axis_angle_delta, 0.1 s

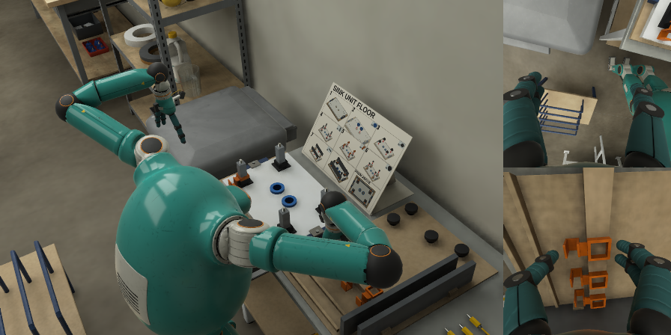R 326 -268 914, 8 -3 -100, 98 -17 8, 85, tips 0 -52 146, 12 51 147, -12 50 147. L 221 454 1076, 0 0 -100, 0 -100 0, 126, tips 0 75 145, 12 -74 147, -12 -74 147. Base. Camera -445 -988 2158, 44 63 -64, 77 -63 -9

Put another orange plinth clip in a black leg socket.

right position: 0.0 0.0 -1.3; rotation: -0.38 -0.57 0.72 0.3; thumb: 0.0 0.0 0.0; index: 0.0 0.0 0.0; middle: 0.0 0.0 0.0
left position: 0.0 0.0 0.0
base: 0.0 0.0 0.0
